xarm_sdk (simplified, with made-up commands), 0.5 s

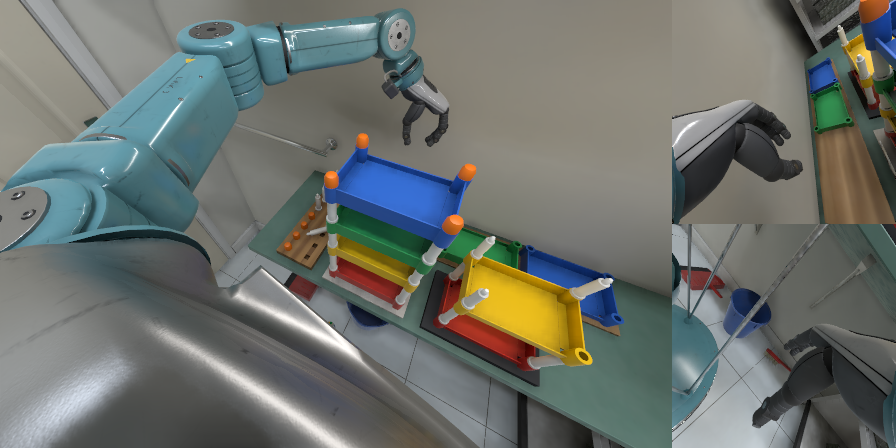R 129 -223 600, 4 -4 -100, 92 38 2, 96, tips 15 -12 123, 21 106 124, 4 106 125. L 599 187 1149, 2 0 -100, -61 79 -2, 37, tips 15 -21 124, 21 -73 125, 4 -72 125. Base. Head 38 53. Camera 95 46 1458, 47 37 -80, 62 -79 0
right.set_servo_cartesian([129.3, -223.2, 600.1, 178.7, 3.0, 112.4])
right.set_gripper_position(850)
right.move_thumb(15.0, -12.0, 123.1)
right.move_index(21.2, 105.7, 124.2)
right.move_middle(4.0, 106.3, 125.3)
left.set_servo_cartesian([599.4, 187.4, 1149.3, -179.1, 0.9, -142.0])
left.set_gripper_position(325)
left.move_thumb(15.0, -20.7, 124.1)
left.move_index(21.3, -72.7, 125.0)
left.move_middle(4.2, -72.1, 125.2)
base.move(0.0, 0.0, 0.0)
head.move(38.2, 53.2)

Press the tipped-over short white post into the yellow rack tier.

right.set_servo_cartesian([129.0, -223.3, 600.1, 178.7, 3.0, 112.4])
right.move_index(21.2, 105.6, 124.3)
left.set_servo_cartesian([576.5, 252.9, 1100.9, -179.6, 5.2, -160.6])
left.move_thumb(14.8, -20.9, 124.1)
left.move_index(21.3, -72.9, 124.9)
left.move_middle(4.2, -72.8, 124.6)
